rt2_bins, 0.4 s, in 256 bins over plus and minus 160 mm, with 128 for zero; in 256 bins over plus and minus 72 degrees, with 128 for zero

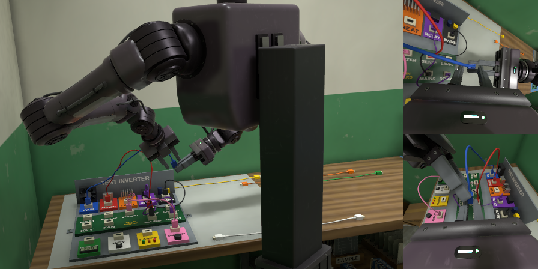R 396 -121 1009, 49 72 -50, 83 -56 1, 11. L 399 -99 1037, 15 -63 -76, -48 -72 50, 34. Base. Camera -612 840 1442, 66 -71 -23, -74 -67 -5

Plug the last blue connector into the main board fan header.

0 128 128 128 128 128 128 255 129 128 127 128 128 128 177 128 128 128
